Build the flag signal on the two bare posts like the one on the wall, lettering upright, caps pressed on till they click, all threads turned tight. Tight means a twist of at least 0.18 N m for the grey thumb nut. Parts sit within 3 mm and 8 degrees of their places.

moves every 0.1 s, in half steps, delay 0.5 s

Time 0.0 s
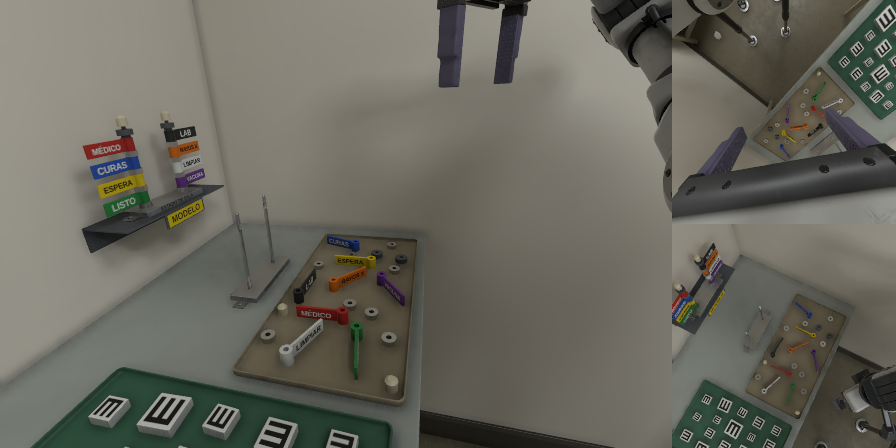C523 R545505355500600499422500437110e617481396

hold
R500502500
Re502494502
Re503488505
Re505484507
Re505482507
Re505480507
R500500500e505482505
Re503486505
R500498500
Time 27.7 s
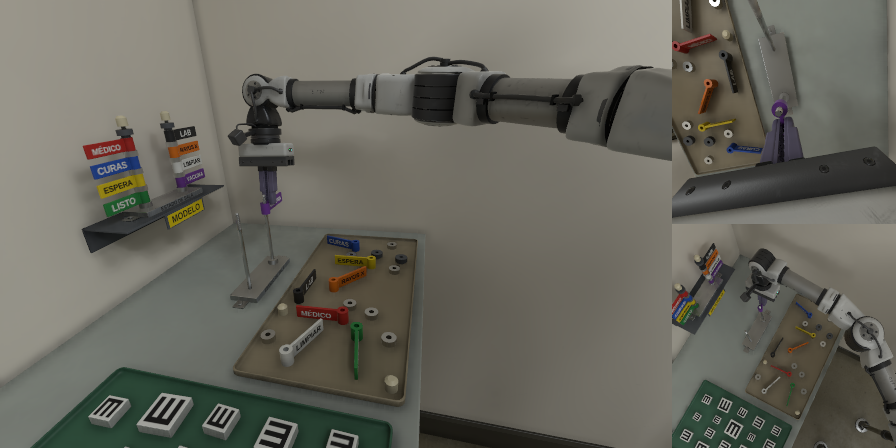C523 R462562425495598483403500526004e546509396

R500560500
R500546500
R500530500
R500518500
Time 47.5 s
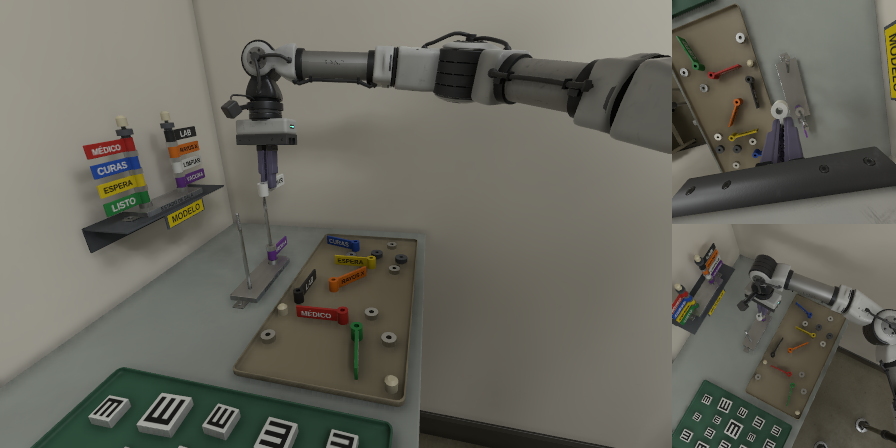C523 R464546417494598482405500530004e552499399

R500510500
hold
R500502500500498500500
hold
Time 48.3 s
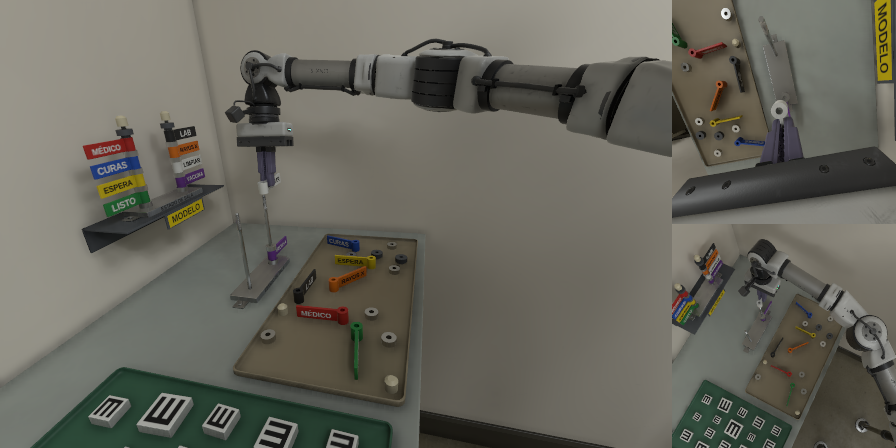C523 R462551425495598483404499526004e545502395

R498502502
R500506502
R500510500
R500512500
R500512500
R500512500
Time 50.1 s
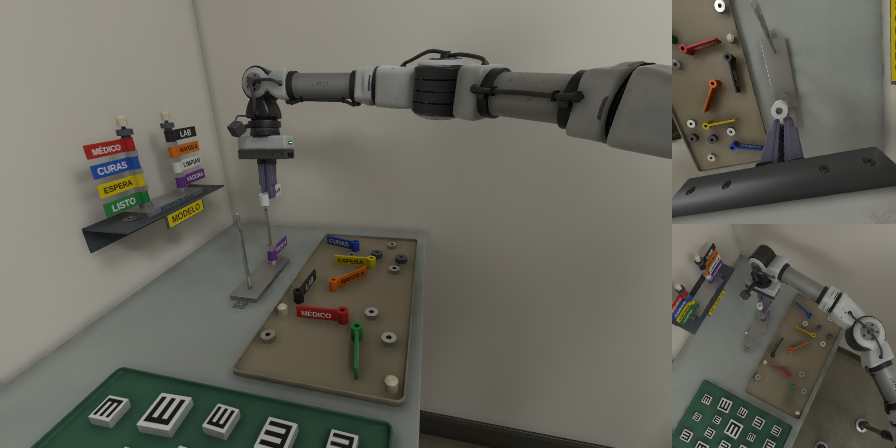C523 R462558425495598483403500526004e545506396

hold
R502502498
hold
R500500502
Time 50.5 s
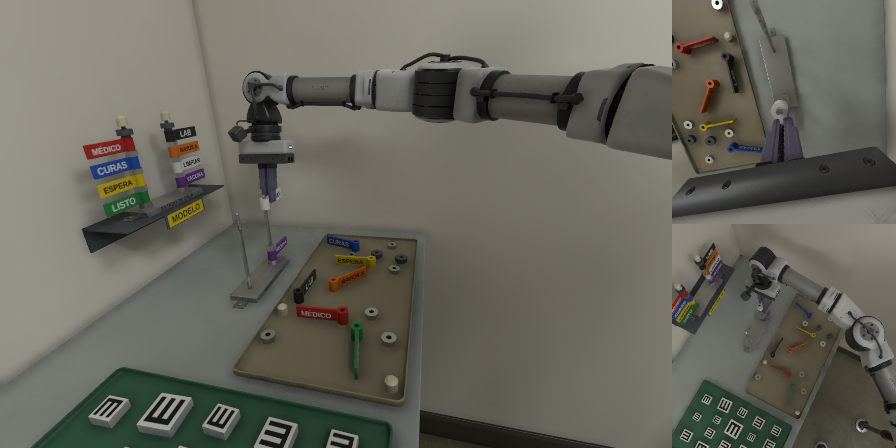C523 R462560425495598483403499526004e546507396

R497500504
R500504502
R502506500
hold
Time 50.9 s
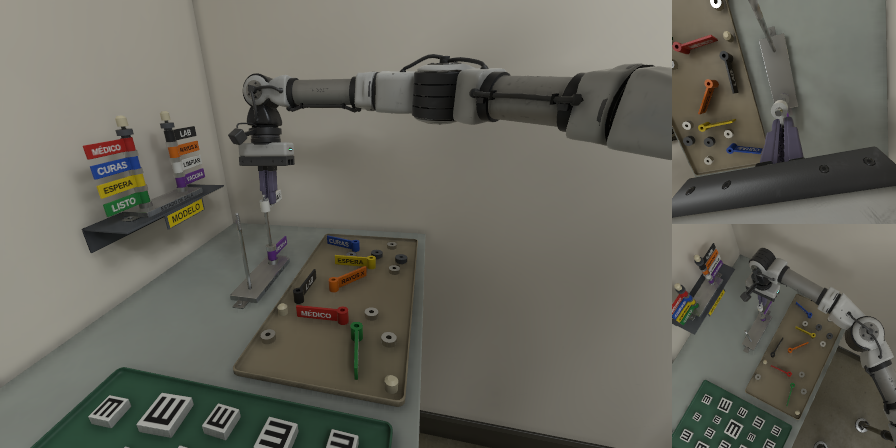C523 R462561425495598483403499526004e545507396

hold
hold
R500514500
R500532502
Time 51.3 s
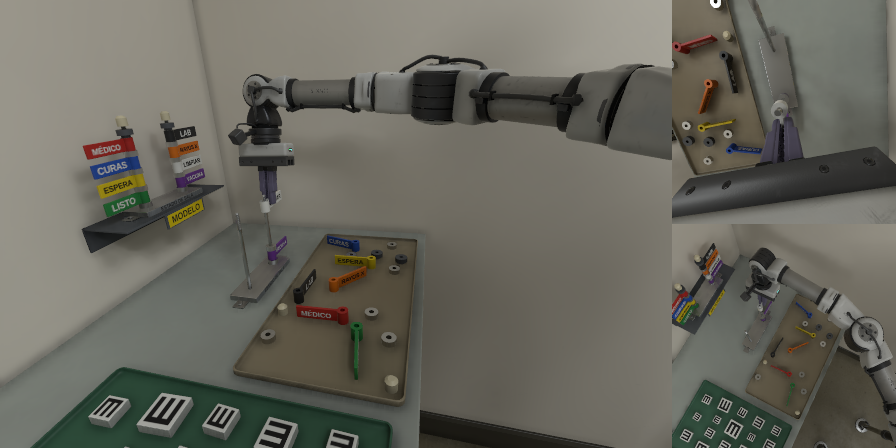C523 R462562425495598482403500526004e545508396

R500552502
R502562500
R502564500
R500560500
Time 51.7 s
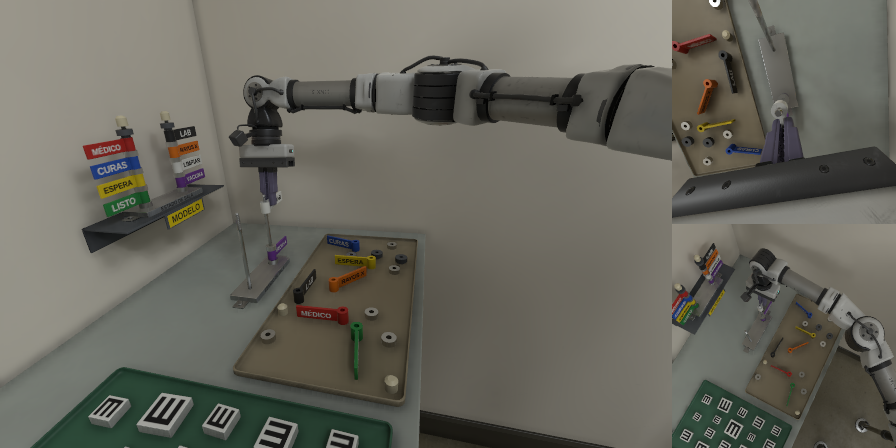C523 R462562425495598482403499526004e546508396

R500544502
R502530500
R502516500
R500510502500500500511
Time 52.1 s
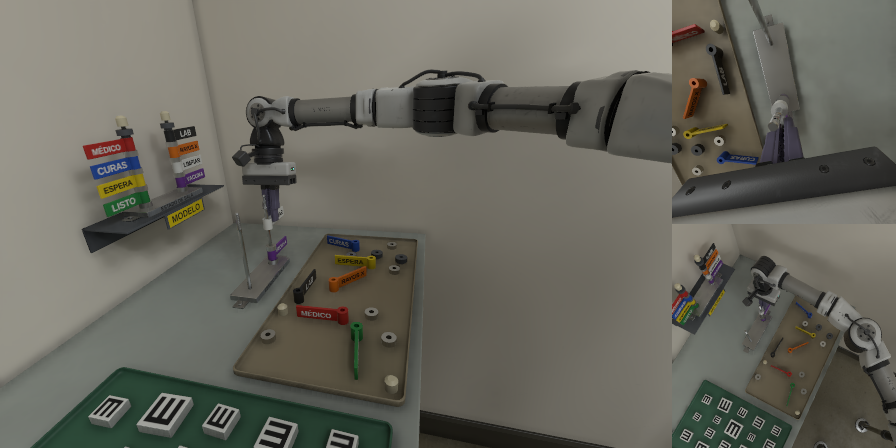C523 R462573425495598482403500526004e546513397

hold
hold
hold
hold
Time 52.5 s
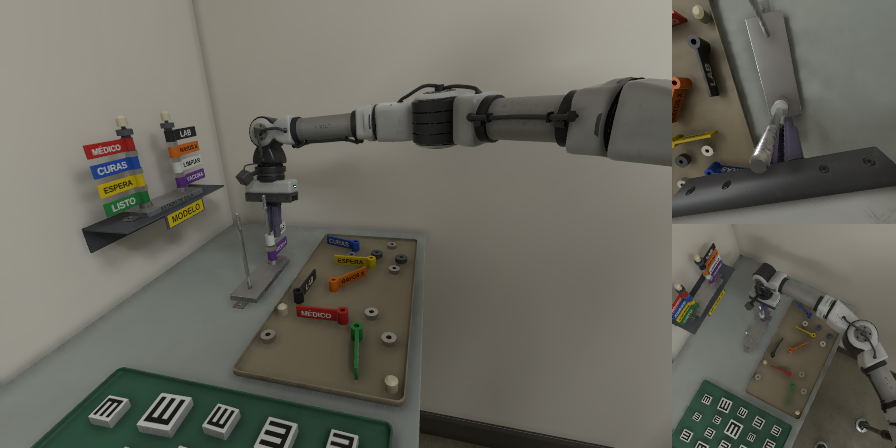C523 R462582425495598482403499526004e546518396

R500500498
hold
hold
hold
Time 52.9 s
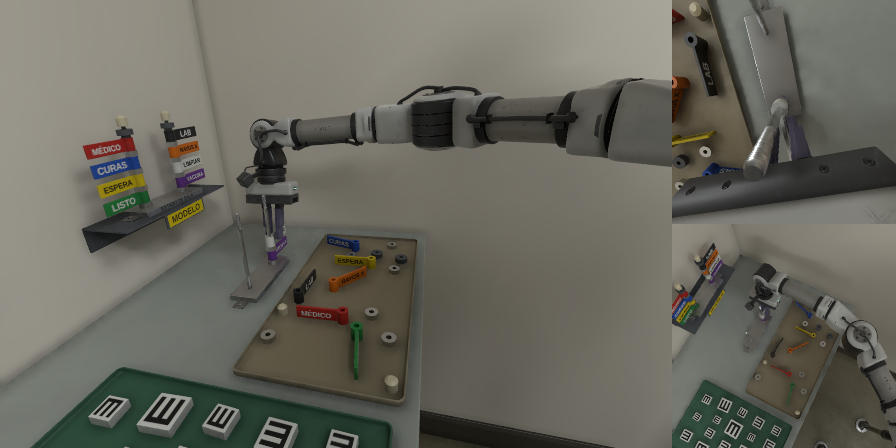C523 R462583426495598482403500526015e545518396

hold
hold
hold
hold
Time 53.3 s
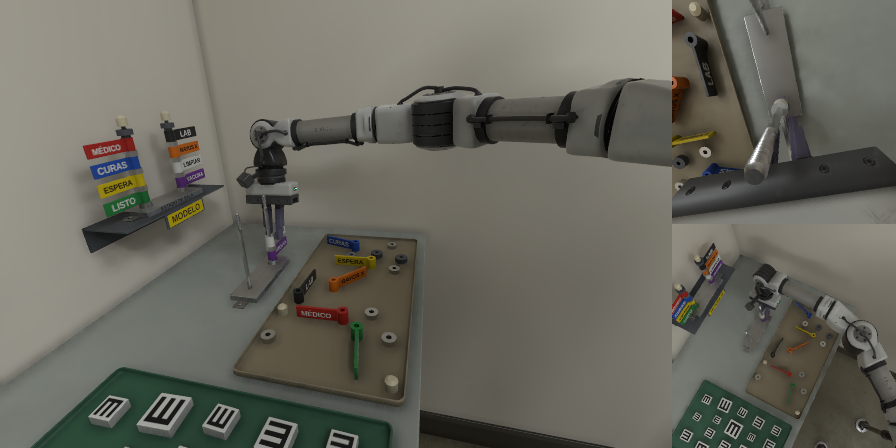C523 R462583425495598482403499526015e546518396

hold
hold
hold
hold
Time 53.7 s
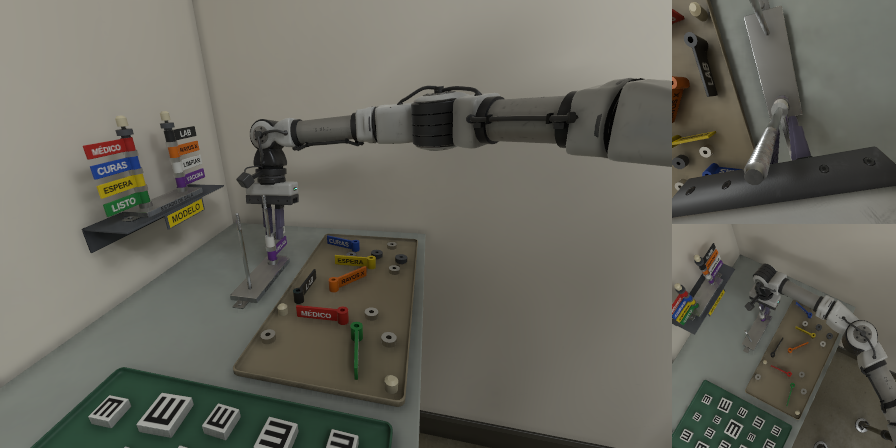C523 R462583425495598482403499526015e546518396

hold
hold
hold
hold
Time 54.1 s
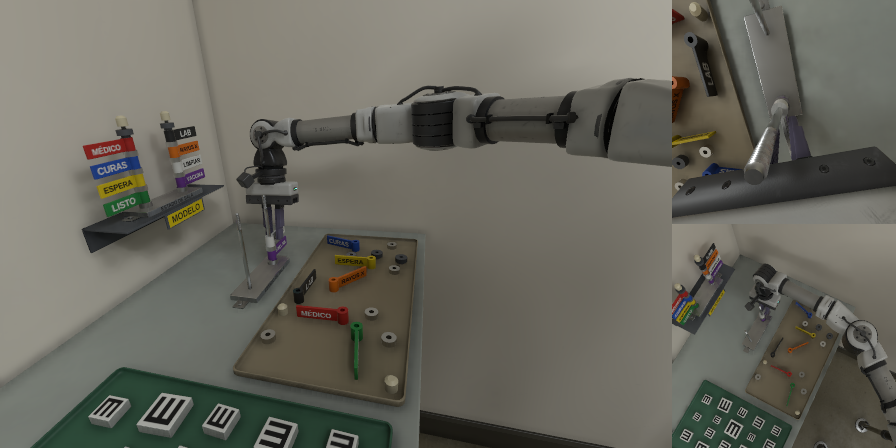C523 R462583425495598482403499526015e546518396

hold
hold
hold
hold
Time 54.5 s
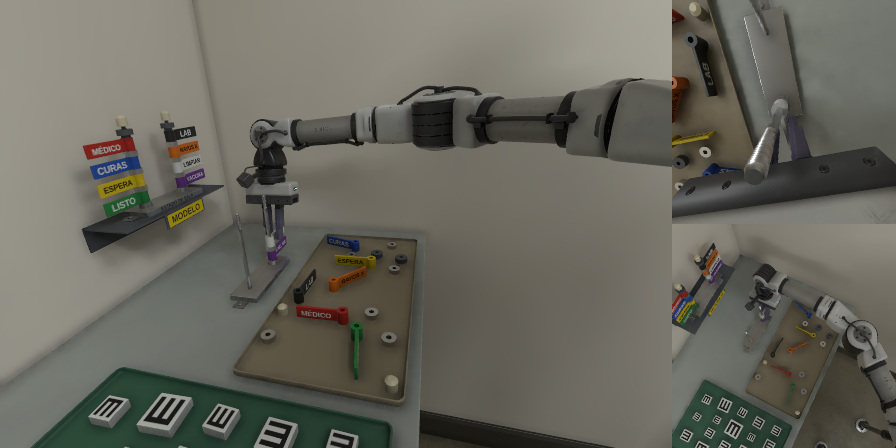C523 R462583425495598482403499526015e546518396

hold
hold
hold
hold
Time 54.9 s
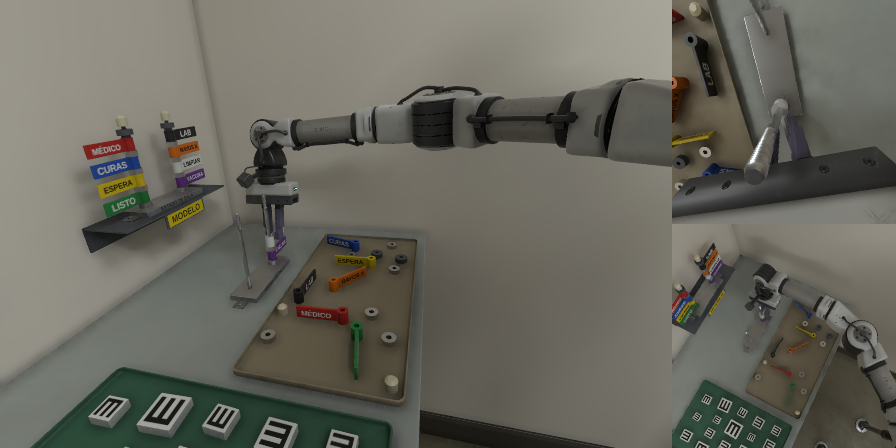C523 R462583425495598482403499526015e546518396

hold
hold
R501484506
R507466514500502500523
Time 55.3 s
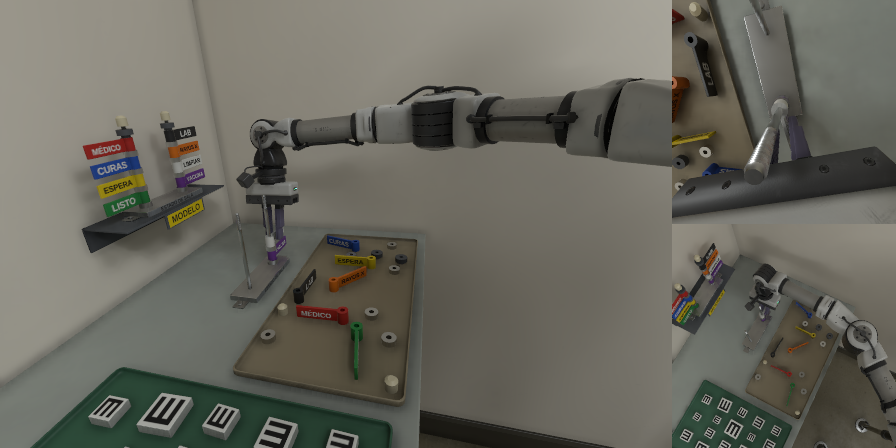C523 R462583425495598482403499526015e546518396

R526454532500506500500
R550452545496510501500
R569470522491518502500
R581496486489524504500
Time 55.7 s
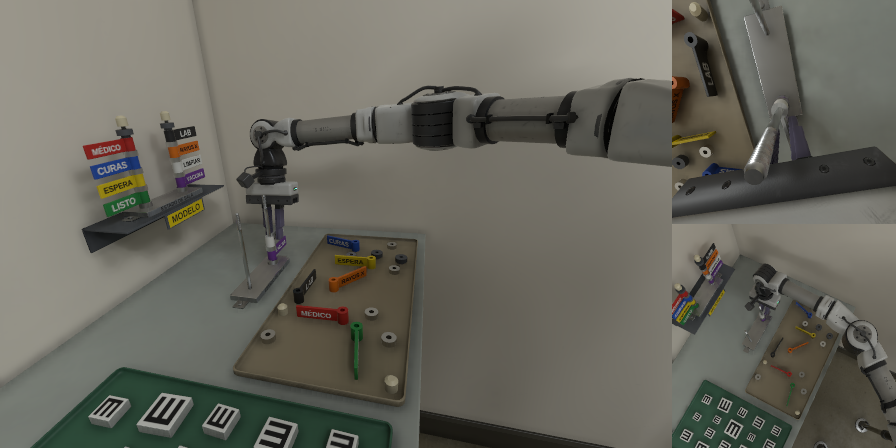C523 R462583425495598482403500526015e546518396

R590508461489528506500
R600512449486532507500
R610514443484536507500
R614516442484536509500
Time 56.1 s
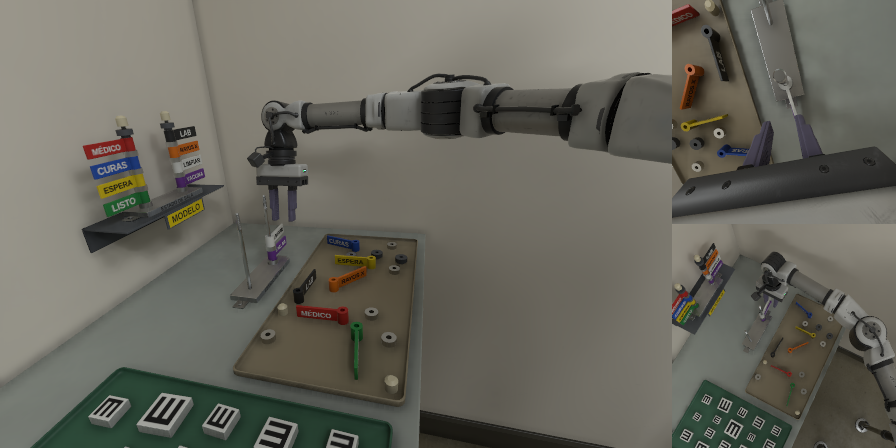C523 R469573432493598481405499532038e550514399

R615516440486536509500
R613516440486536509500
R608518443487534512500
R599524447489532512500
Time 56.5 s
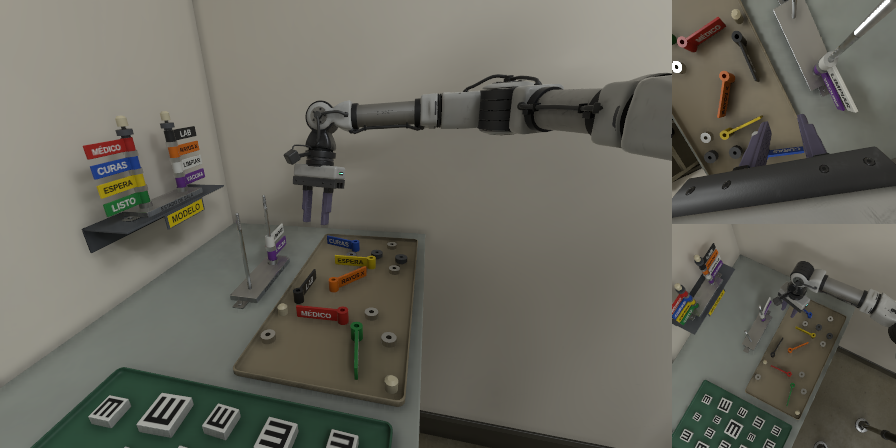C523 R490575424484595475414499552038e580516410

R578530459490526508500
R544536476493514505500
R516536491
R503528496
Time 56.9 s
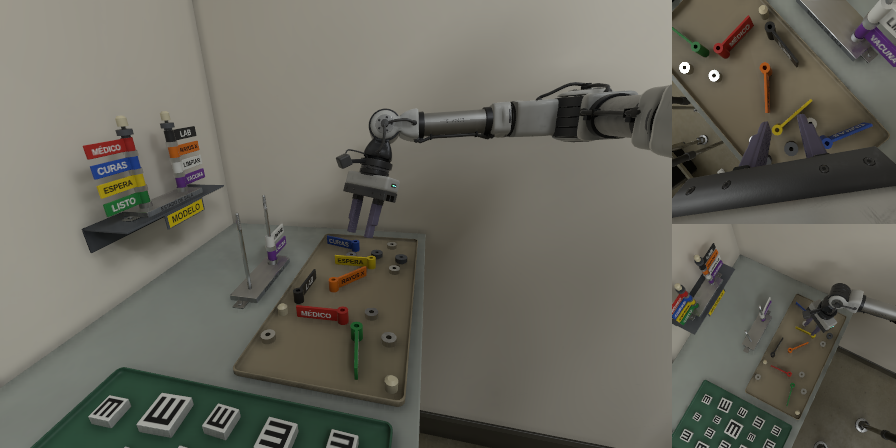C523 R517578410468590472434499575038e623522406

R500514500
hold
hold
R500516500
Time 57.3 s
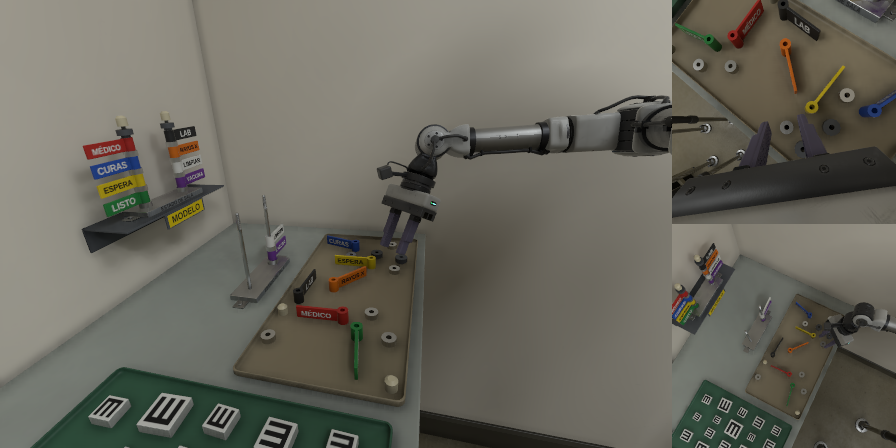C523 R528584404460588473444500583038e638527399

R500530500
R500534500
R500532500
R502524500
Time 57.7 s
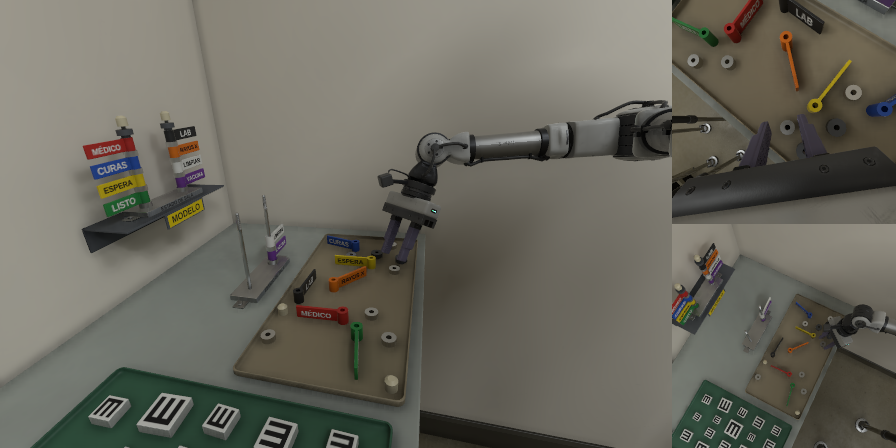C523 R528587404460588472443500583038e638529399

R500514500
R500506500
R500502500
hold
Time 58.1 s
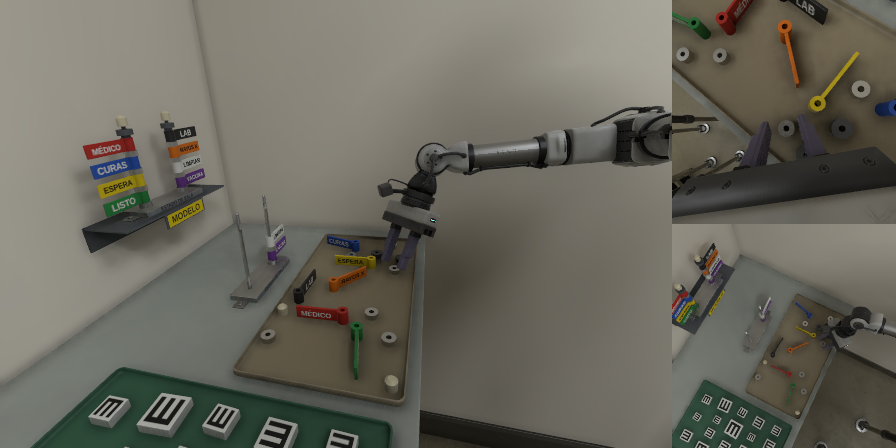C523 R528593404460588472443501582038e637531399

hold
R500500500500502500462
hold
hold
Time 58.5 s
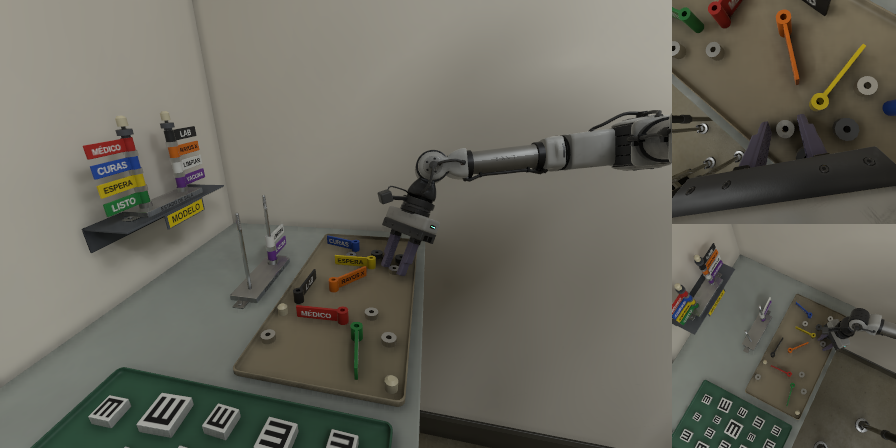C523 R528595404460588472443500583038e637533398

hold
hold
hold
hold
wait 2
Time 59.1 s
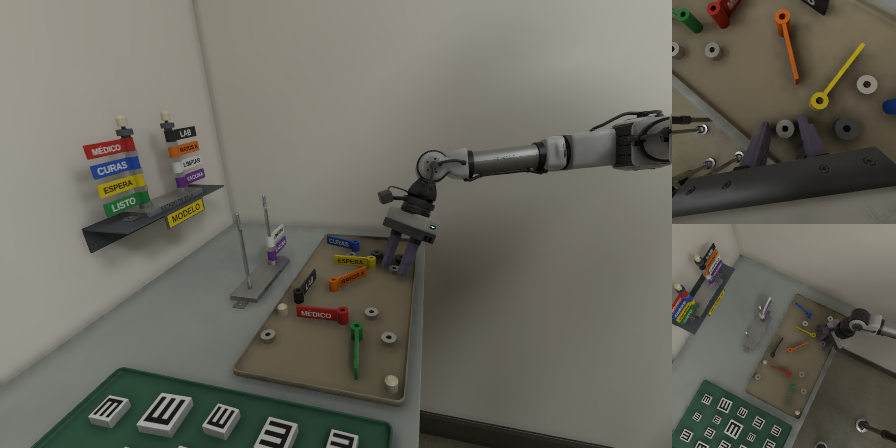C523 R528595404460588473444500583038e637533398

hold
R500484500
R498466500
R487440501500498500500
R472420506
R447418511500496500500
R423424515500494500500
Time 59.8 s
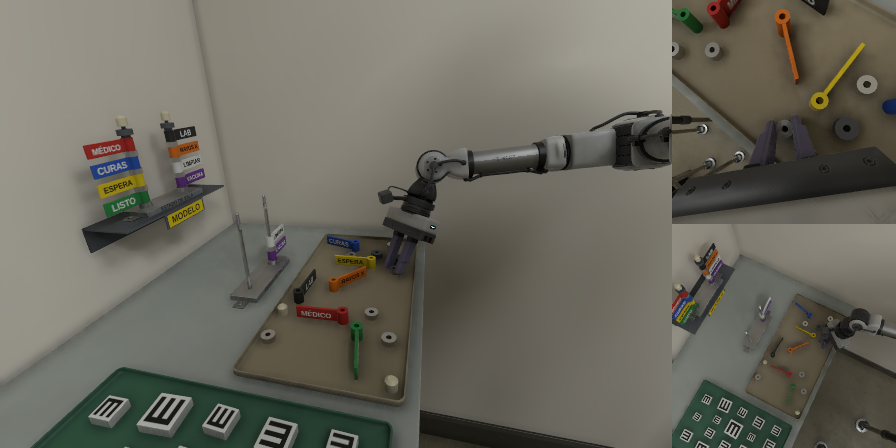C523 R528595404460588473444500583022e637533398

R407430517500492500500
R400434518500492500500
R398436520500494500500
R398436520502494502500
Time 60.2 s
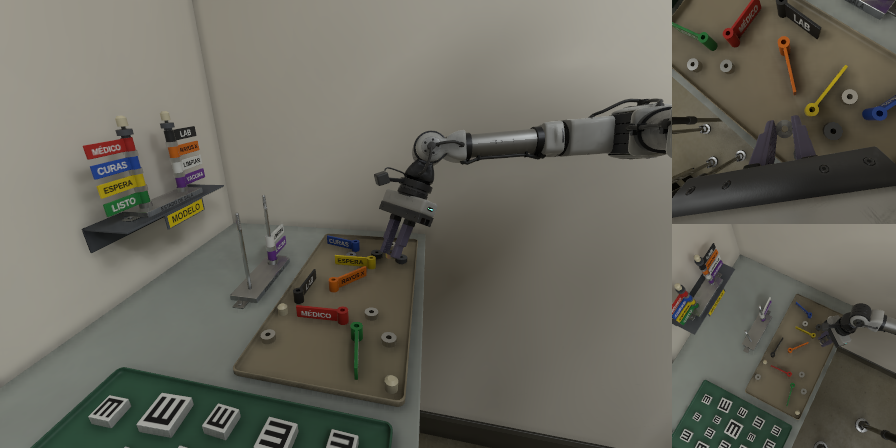C523 R525584405461588473443500582022e635527400

R398436520502492502500
R398438520500492500500
R397440522500494500500
R397446522502494500500
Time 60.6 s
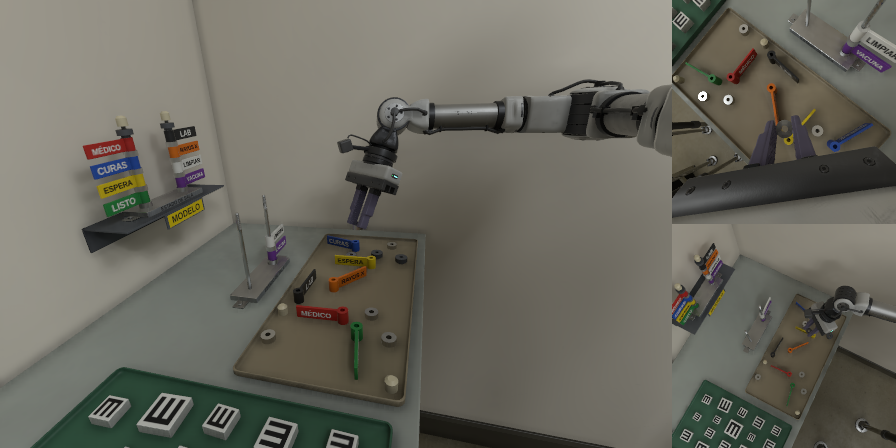C523 R507568408463588470439501579022e616519408

R401468522502494500500
R412492522502494500500
R439514516
R469524510
